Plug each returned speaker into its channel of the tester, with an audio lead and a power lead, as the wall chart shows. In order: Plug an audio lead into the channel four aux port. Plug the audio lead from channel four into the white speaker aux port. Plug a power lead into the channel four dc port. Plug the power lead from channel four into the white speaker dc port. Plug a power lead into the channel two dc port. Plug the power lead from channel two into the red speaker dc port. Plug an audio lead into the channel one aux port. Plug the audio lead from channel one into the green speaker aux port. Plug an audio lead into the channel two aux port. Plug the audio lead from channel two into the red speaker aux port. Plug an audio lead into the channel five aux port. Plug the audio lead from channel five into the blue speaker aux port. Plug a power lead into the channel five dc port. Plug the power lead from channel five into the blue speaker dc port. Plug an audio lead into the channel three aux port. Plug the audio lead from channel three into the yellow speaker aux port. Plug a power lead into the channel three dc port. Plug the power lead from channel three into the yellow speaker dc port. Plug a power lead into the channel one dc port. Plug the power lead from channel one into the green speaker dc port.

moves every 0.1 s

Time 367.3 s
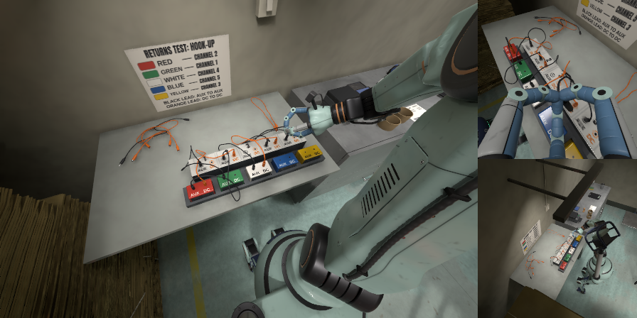C558 R543605346422559522552540576000t500496632i509506632m493504632e557510279

R508510489491514507500
R507512491491513508500
R505514493490513508500
R504515494489512508500
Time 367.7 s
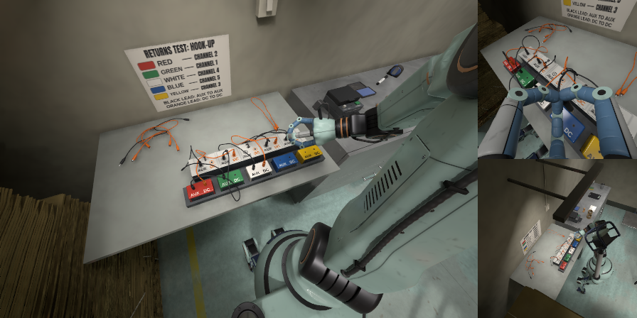C558 R545610342421553531560556557000t500496632i509506632m493504632e559511280

R503515494490512508500
R503515495490512508500
R502515496490511508500
R501514498491509508500
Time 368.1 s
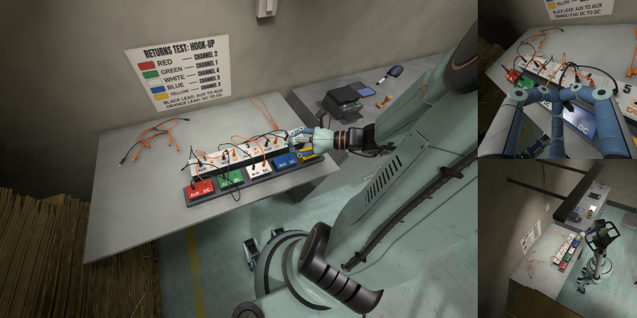C558 R547616340420549536560569539000t500496632i509506632m494504632e564513285

R501512499493508506500
R501507499496505503500
hold
hold
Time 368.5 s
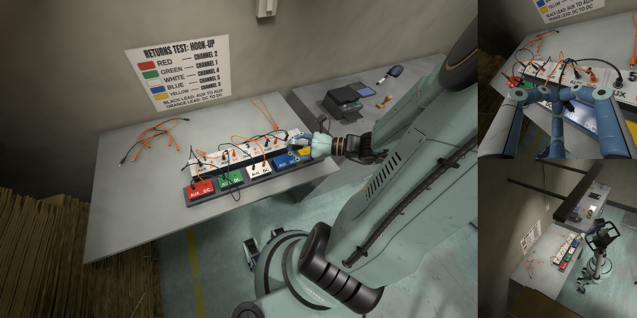C558 R547620340420546540558577527000t500496632i509506632m494504632e567515288

hold
R500509500
R500516500
R500513500
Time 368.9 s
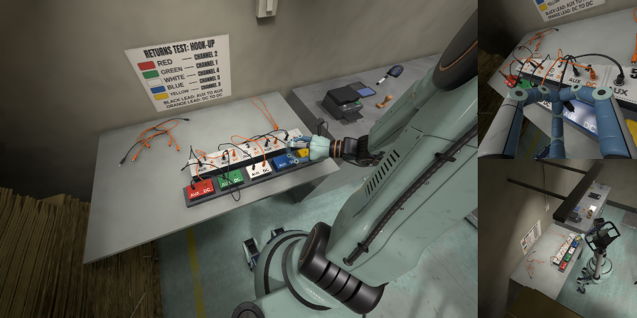C558 R547624340420546540558577527000t500496632i509506632m494504632e569516290

hold
hold
hold
hold
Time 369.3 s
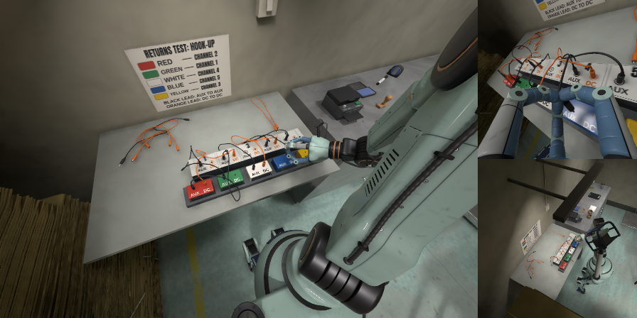C558 R547624340420546540558577527000t500496632i509506632m494504632e569517291

R498500499
R496499498
hold
hold
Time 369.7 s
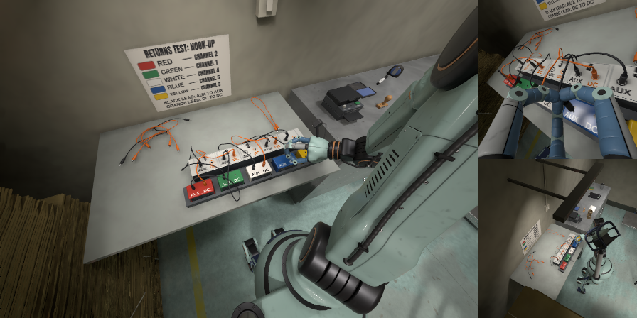C558 R546624339421546540558577527000t500496632i509506632m494504632e569517291

hold
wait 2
R500495500
R500489500
R502485498
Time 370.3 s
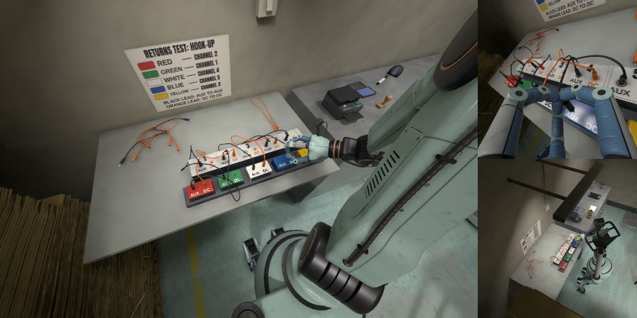C558 R546622339420546540558577527000t500496632i509506633m494504632e567515289

R505484497
R510489494
R514497491
R513508491
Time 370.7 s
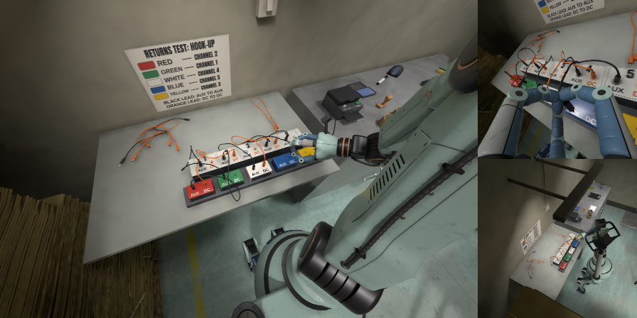C558 R549617337421546540558577527000t500496632i509506633m494504632e567513285

R509518494
R503523497
R498524500
R493518503
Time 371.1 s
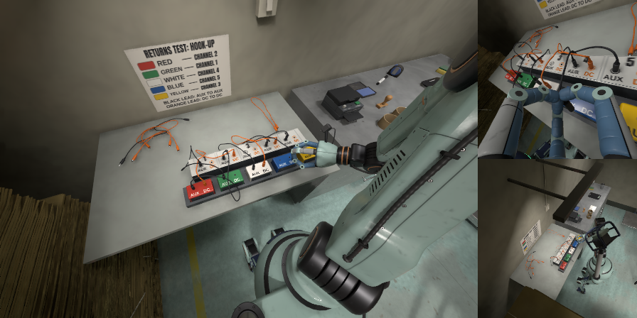C558 R552625335420546540558577528000t500496632i509506633m494504632e573518291

R489512505
R487505506
R487502506
R488500506
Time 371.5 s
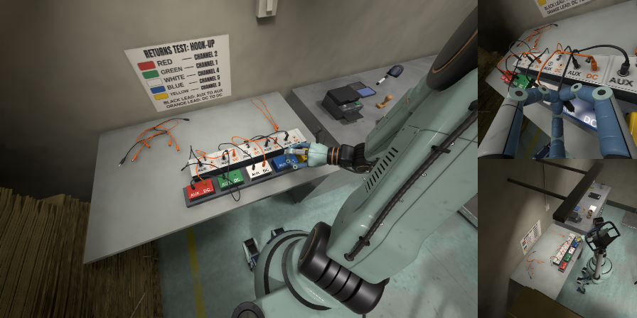C558 R547629337420546540558577527000t500496632i509506633m494504632e572520295

R491500504
R496500502
hold
R500500500
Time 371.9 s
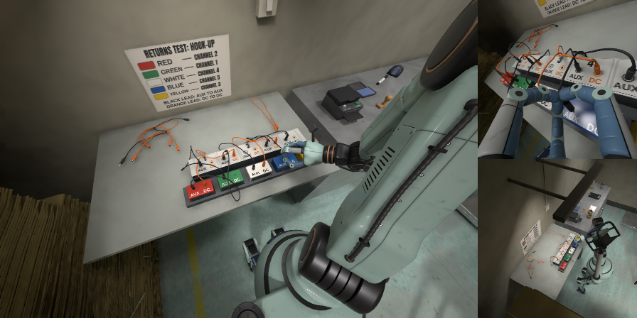C558 R544629339421546540558577527000t500496632i509506633m494504632e571519295

hold
R499500501
R497502503
R495504505
R495505505
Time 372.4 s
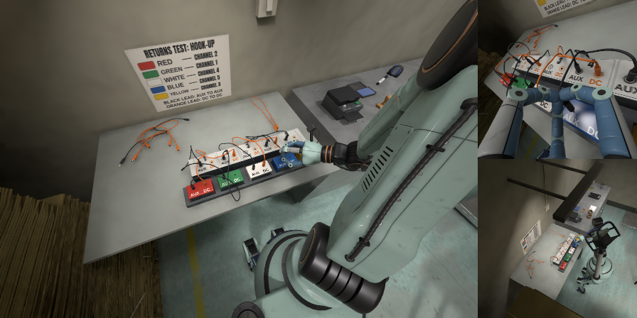C558 R543630340421546540558577527000t500496632i509506633m494504632e571520296

R495505504
R496506502
R498506501
R499505500
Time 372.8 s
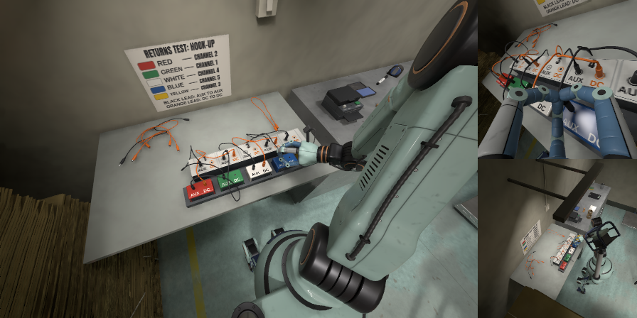C558 R541633341420546540558577527000t500496632i509506633m494504632e571522299

R499504499
R501502499499500501500
R503500499498501501500
R504499498498501501500t500511492i486491488m514492488
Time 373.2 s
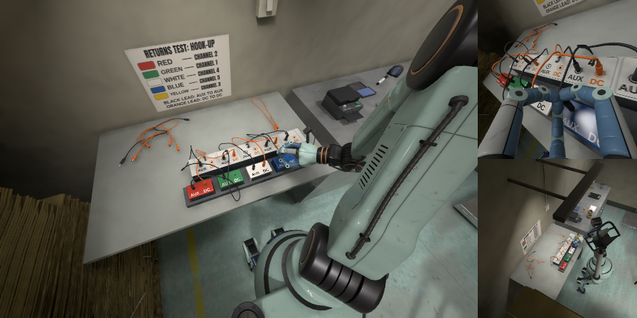C558 R542633341420546540557578526000t500496632i509506633m494504632e572523300

R504499498498501501500t500513490i483490485m516490485
R505499498498501501500t500514488i481488482m519489482
R505499498498501501500t500511492i485491487m515491487
R504500498498501501500t500509493i488492489m513492489
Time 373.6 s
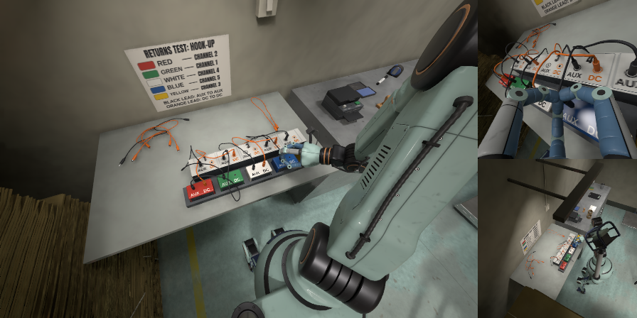C558 R544633340420545540556579523000t500496632i509506632m494504632e573522299

R504500499
hold
R501500500499500500500
Rt500510493i487492489
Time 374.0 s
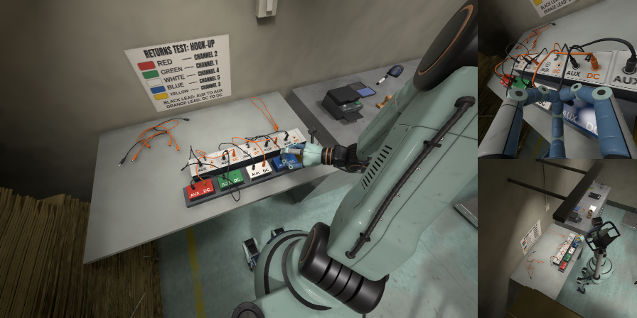C558 R545633340420546539556580521000t500496632i509506633m494504632e573522299

Ri486491488m514492488
Rt500511492m514491487
R500502500i485491487m515491487
R500505499t500512491i485490486m515490486
R501507499t500510492i486491488m514491488
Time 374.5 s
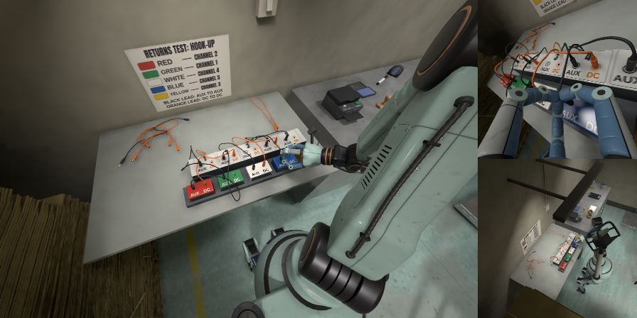C558 R545633340420546539556580521000t500496632i509506633m494504632e574523299

R501508500t500512491i485491486m515491486
R500508500t500514490i482489484m518489484
R500508500t500516488i480488481m520488481
R500508500t500518486i478487478m522487478
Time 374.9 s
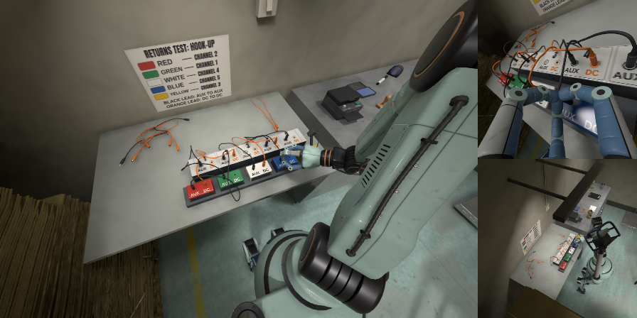C558 R545636340420545539556580521000t500496632i509505632m494503632e575524301

R500508500t500520483i476487474m524487474
R500506500t500520482i476486473m524486473
hold
hold
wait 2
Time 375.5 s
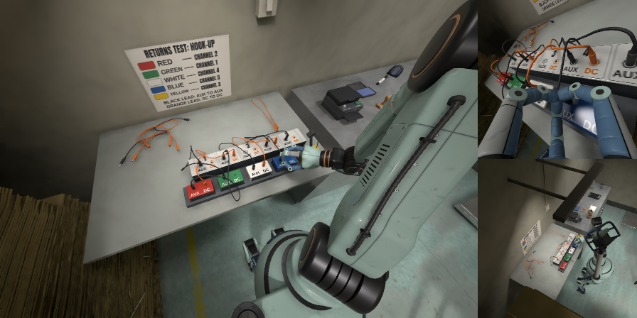C558 R545637340420546539556580522000t500495632i509504632m494502631e576525302

R500502500t500517485i478489477m521489477
R500500500t500502494i491496489m507497490
Rt500484500i508506498m489507499
Rt500479503i515510501m482511502
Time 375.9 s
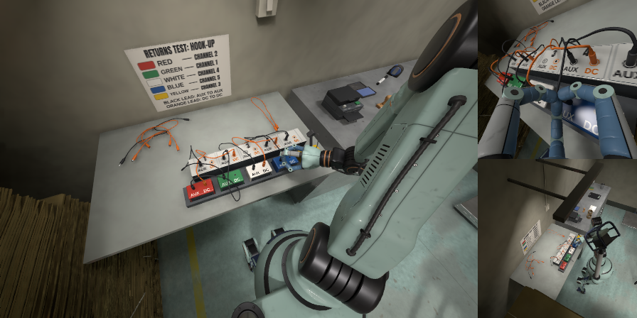C558 R545637339420546539556580521002t500493629i511504630m493503629e576525302

Rt500475504i516512502m481512503
Rt500486503i512508503m488507503
Rt500495500i504503501
Rt500501499
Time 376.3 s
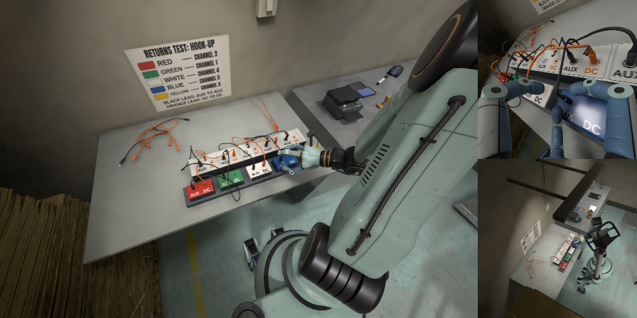C558 R545637339420546539556580521042t500470634i525515633m476514633e576525302

Ri499499500
hold
R502497499
R506491497
R511484495
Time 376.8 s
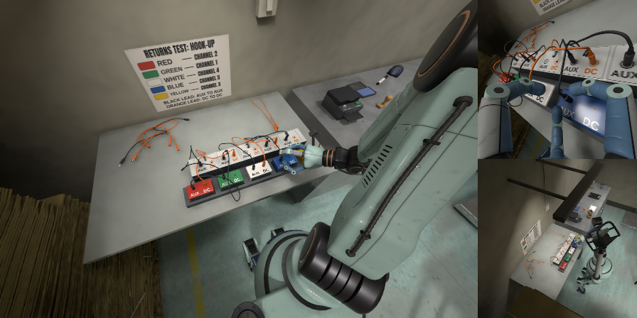C558 R547634339420546539556580521040t500472633i524514633m476514633e575524300

R514477495
R514471498501499499500
R511466503501497496500
R507464508501494492500
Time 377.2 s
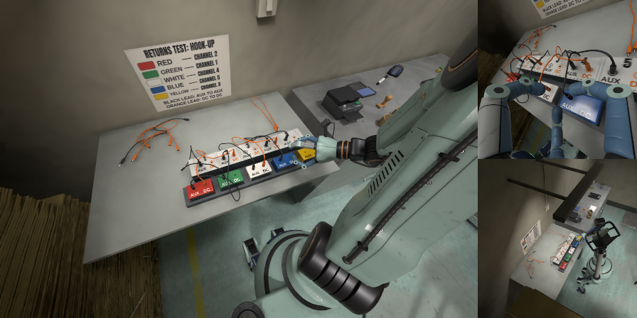C558 R552623338421548538558578523040t500472633i524514633m475514633e571517290

R503465513502490489500
R501471518502488487500
R501476525501488486500
R500481531500488486500
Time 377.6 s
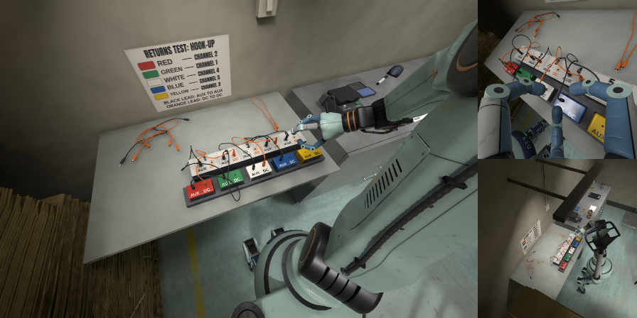C558 R553610347427564525568564536040t500472633i524514633m475514633e561511281

R500484535499489486500
R500487540499490485500
R500490543499491485500
R499494546498493484500
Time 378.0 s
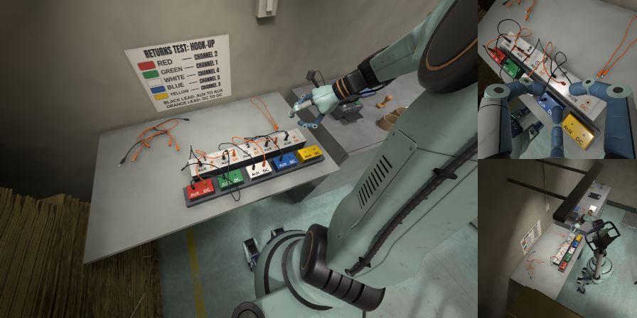C558 R554605361438578514574551544040t500472633i524514633m475514633e559513286

R499498549498495483500
R499502551498497482500
R499508552499500482500
R499515550499502482500
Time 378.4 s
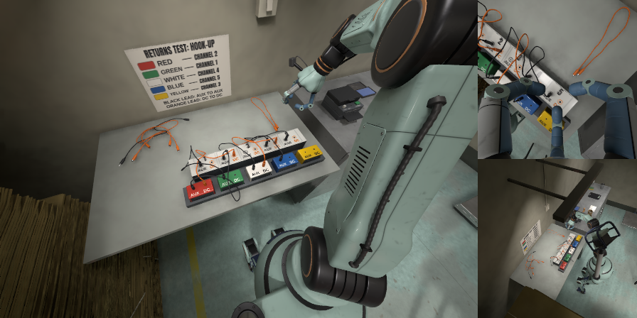C558 R554607386464593507584529546040t500472633i524514633m475514633e558520300

R499523547499503482500
R499531540498504482500
R499539529497505483500
R499542519496506485500
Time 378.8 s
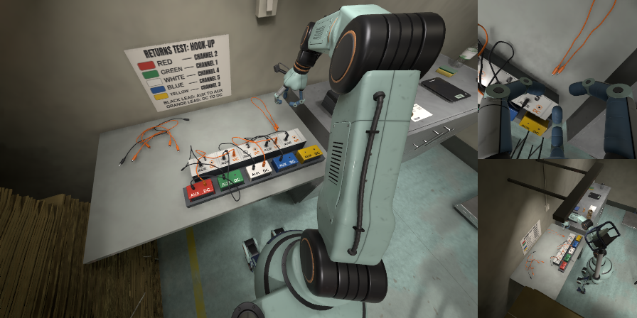C558 R555621401489599503591509540040t500472633i524514633m475514633e554532315

R499539511496505487500
R499533507498503490500
R500527503
R500520500500501499500
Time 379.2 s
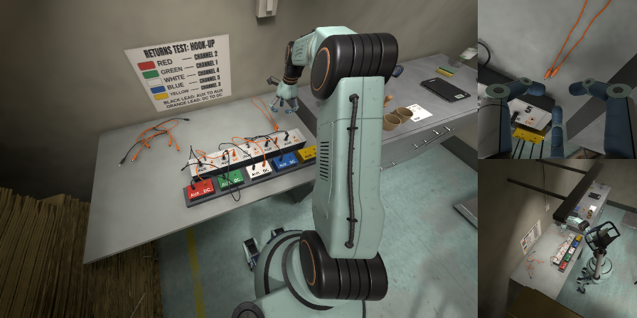C558 R555634404500600500593500536040t500472633i524514633m475514633e551541323

hold
R500502500
hold
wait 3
R501500500
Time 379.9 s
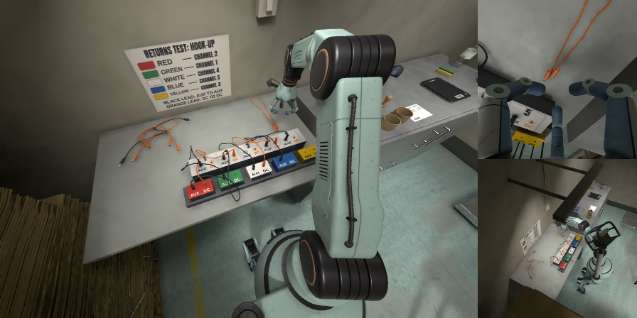C558 R555636404500600500593500536040t500472633i524514633m475514633e551541323

hold
hold
hold
R498507507t500505500i496498500m505498500
R496514515
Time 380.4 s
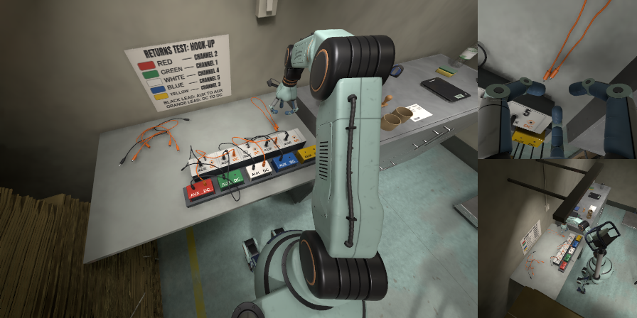C558 R555636405500600500593500536039t500472633i524513633m476514633e551543325

R495520521t500505500i496498500m505498500
R494522524t500503500i496498500m504497500
R493525526t500503500i496498500m503498500
R492527527t500503500
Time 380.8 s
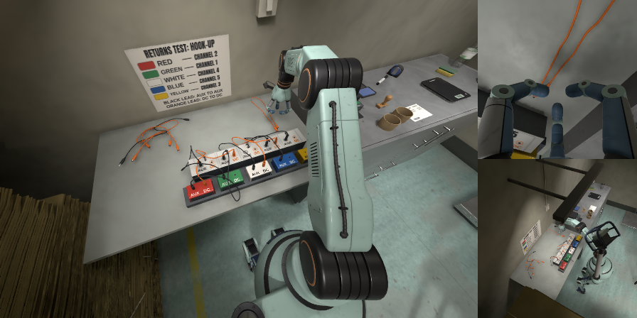C558 R553644413500600500594500535029t500477633i519511633m481511633e550557333

R493526526t500504497i493496496m507496496
R495524522t500501500i499500500m501500500
R496522516
R497520510
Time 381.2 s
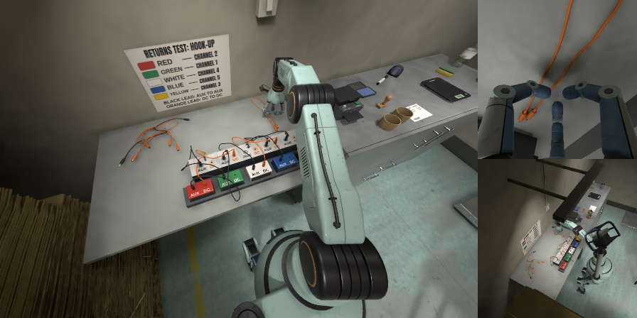C558 R550656424500600499593500536021t500480632i516509632m485509632e550575340

R499516505m498501501
R500513501
R502507496i501500500
R503502490
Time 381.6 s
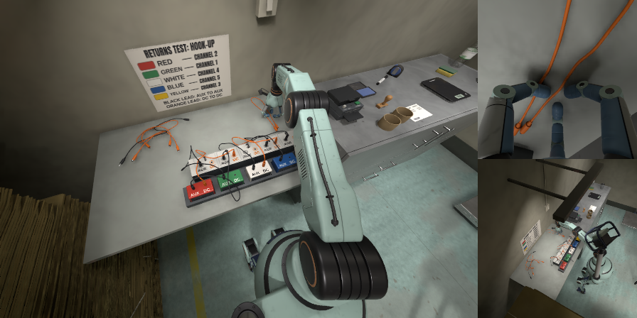C558 R550661425500600500593500536023t500480632i517510632m483510632e550579341

R504501485
R505501482
R506501480
R506501480
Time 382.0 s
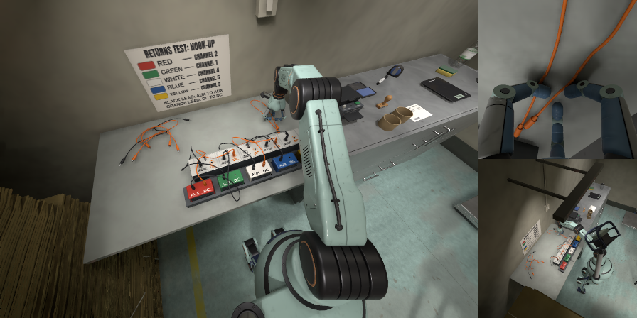C558 R552662419500600500593500536023t500480632i517510632m483510632e550567337

R505500481
R504500483
R503501486m498500501
R503501489m499500501
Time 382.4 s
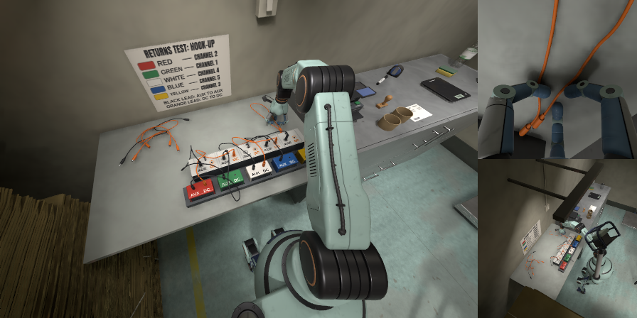C558 R554662410500600500593500535024t500480632i517510632m483510632e551559334

R502502494
R501503498t500499501
R500503500m498500501
hold
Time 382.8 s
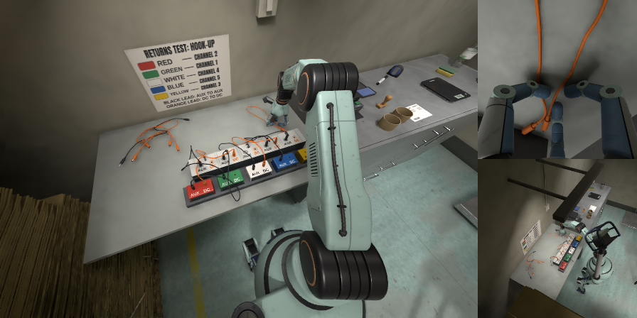C558 R554662409500600500593500536023t500480632i517510632m483510632e551557333

hold
R500497500
R500490500i500500501
R500484501
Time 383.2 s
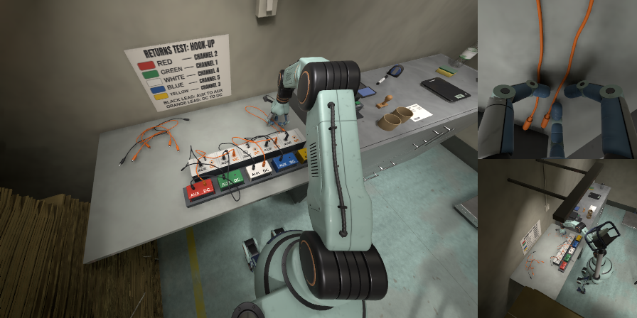C558 R554659409500600500593500536025t500480633i517510633m482510633e551556333

R500482501m501500500
R500483501
R500487500
R500493500
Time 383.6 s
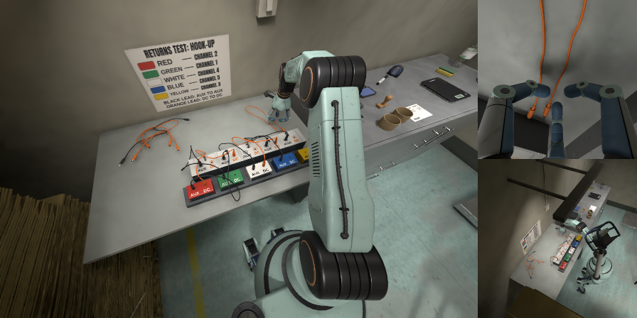C558 R554653409500600500593500536024t500479633i517510633m483510633e551553331

hold
hold
hold
R502501497500497500500
R505503494500494500500
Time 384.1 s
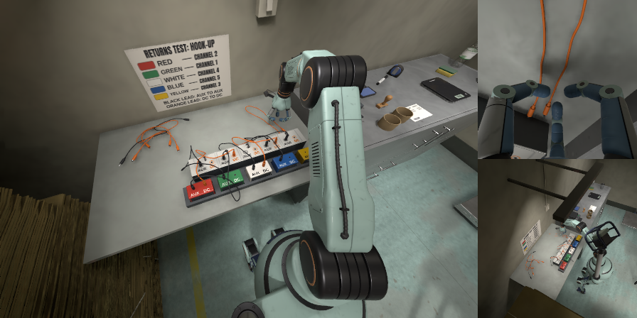C558 R555653408500600500593500537024t500479633i517510633m483510633e551553331

R507504492500492500500
R508505491500491499500
R509506490500489499500
R509506490500489500500
